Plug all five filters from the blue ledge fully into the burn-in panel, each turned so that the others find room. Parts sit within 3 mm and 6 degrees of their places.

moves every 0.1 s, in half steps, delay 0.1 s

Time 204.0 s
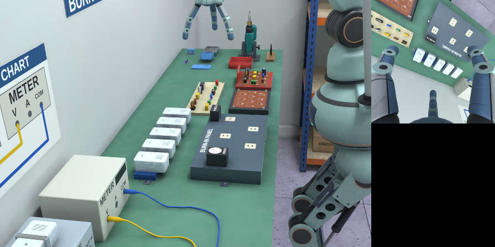C525 R519589609501600500477500403142t500418647i571541647m429541647e601501616

hold
B499503500
B498510500
B496518500
B494524500
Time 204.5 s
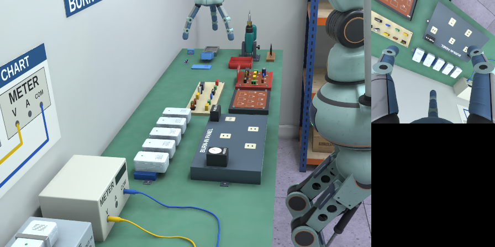C525 R519589607501600500477500403142t500418647i571541647m429541647e601501614

B493526500
B494525500
B495519500
B497510500
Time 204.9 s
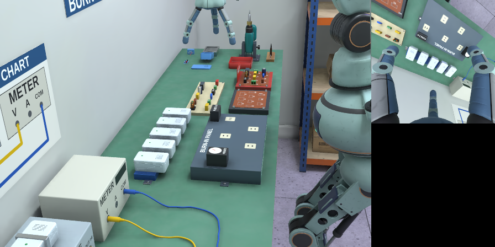C525 R519589594501600500477500403142t500418647i571541647m429541647e601501603

hold
hold
hold
hold
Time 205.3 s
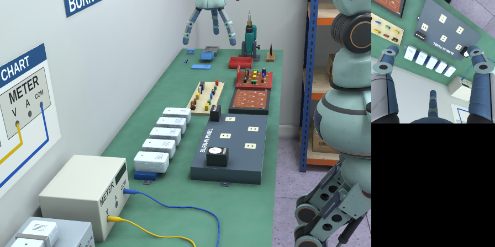C525 R519589594501600500477500403142t500418647i571541647m429541647e602501601

hold
hold
hold
hold
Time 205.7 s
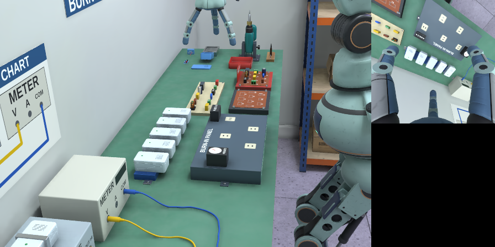C525 R519589593501600500477500403142t500418647i571541647m429541647e602501601

R498502498t500501500i499500500m501500500
R490510489500506500500t500512500i490494500m510494500
R476524477500514500500
R453546458500528500500t500511499i491495499m509495499
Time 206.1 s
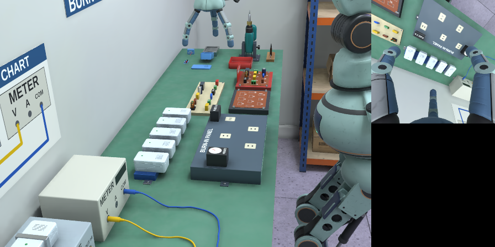C525 R517591592501600500474500404134t500425647i565538647m435538647e600501600

R434564439500540500500t500507499i491495499m509495499
R420574423500548500500t500506500i490495500m510495500
R411578414498554502500t500505500i490494500m510494500
R408580412498554502500t500506500i495497500m505497500
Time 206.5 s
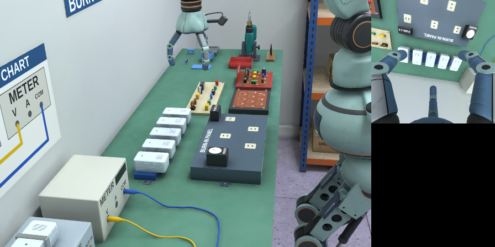C525 R503605578502600501445502416110t500435647i554531647m446531647e584509595

R408580412498554502500t500507500i496497500m504497500
R408580412498554502500t500508500i496498500m504498500
R411582414498554502500t500500501i494497500m506497500
R422582424499548504500t500514500i477487497m523487497
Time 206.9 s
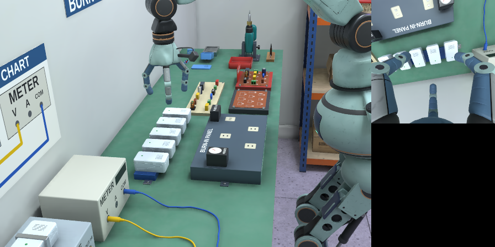C525 R483622558502600501416502446096t500443647i548528647m452528647e562527585

R439580440499538504500t500502500i500499500m501500500
R460578463498524502500t500502499i504502500m496502500
R479576483498512502500
R491570493t500499500
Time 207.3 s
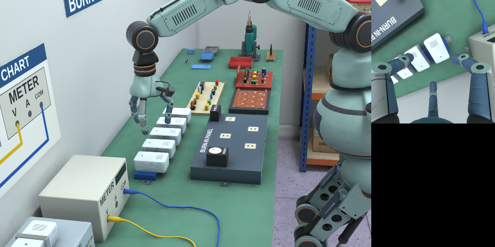C525 R471640548501600500405501467086t500447647i543525647m457525647e549548576

R498560498
R500540500
R500524500
R500510500
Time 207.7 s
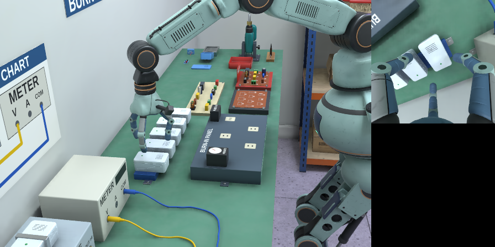C525 R471651547500600500405500469090t500446647i546526646m454527646e546555575

hold
hold
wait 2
R500506500
R504516499
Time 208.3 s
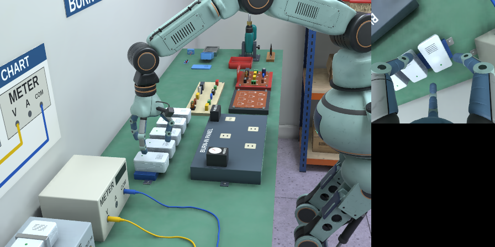C525 R471652547500600500405500468090t500446647i546526646m454527646e546555574

R506528499
R506538499t500505500i495497500m505497500
R504544499
R500542500t500505500
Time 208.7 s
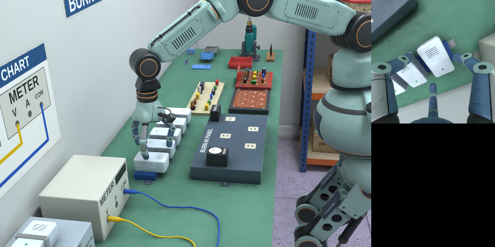C525 R472658547500600500405500468089t500447647i545526646m455526646e545557574

R500530500t500505500i496498500m504497500
R500520500t500505500i499500500m504497500
Rt500500499m504498500
R500504500t500502500i496497500
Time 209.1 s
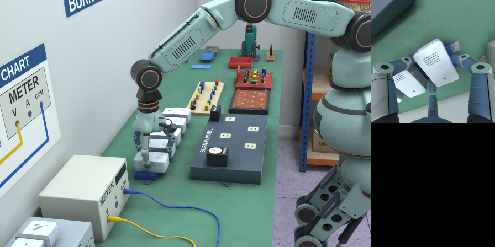C525 R472665547500600500405500468078t500453647i542524646m459523646e544561574

Rt500505499i490494499m507498499
Rt500509499i486492498m511496498
hold
Rt500509499i485491498m512495499
R500500500m511497499
Ri486491498
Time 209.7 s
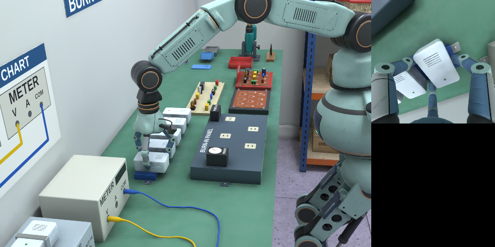C525 R472665547500600500405500468073t500456646i541524646m463520646e544561574

R500498500m510499499
R500486500
R502468500500498500500i486491498m510500498
R514438502500490500500
R535420503500478500500
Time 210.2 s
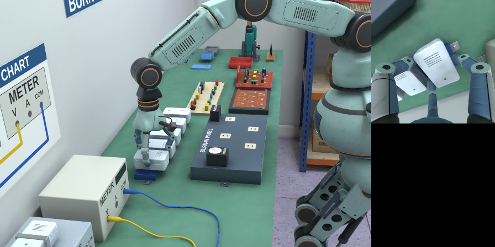C525 R472663547500600500405500468071t500457646i541524647m464519647e545559574

R563424505500460500500i485492498m509496498
R590444507500442500500
R611468510502428500500
R621490511502422498500
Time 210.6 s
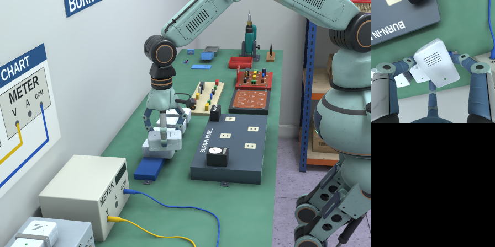C525 R485647548499600499418499442071t500458646i542524647m464518646e554539576

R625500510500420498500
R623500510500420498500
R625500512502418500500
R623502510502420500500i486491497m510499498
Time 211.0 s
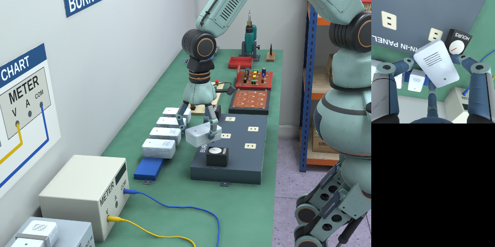C525 R508645550499600499458499409070t500458646i541524647m464517646e568522579

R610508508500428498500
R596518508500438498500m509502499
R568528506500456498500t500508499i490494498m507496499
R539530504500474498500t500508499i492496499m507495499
